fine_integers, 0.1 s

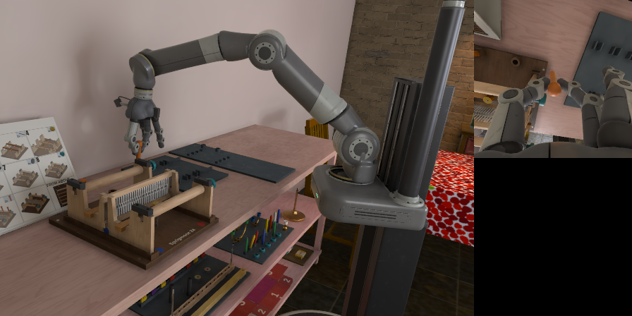R 759 -81 157, 8 -2 -100, -28 -96 0, 10, tips 0 -16 176, 30 98 175, 0 17 178, -30 100 175. Base. Camera 374 1137 543, 4 -95 -30, -99 -6 9
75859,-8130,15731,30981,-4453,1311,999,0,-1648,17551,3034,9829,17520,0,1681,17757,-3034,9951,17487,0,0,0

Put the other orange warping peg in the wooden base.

77884,-3230,15116,31068,-3913,1312,0,0,-768,17234,3034,9791,17538,0,269,17238,-3034,9928,17500,-3,0,4
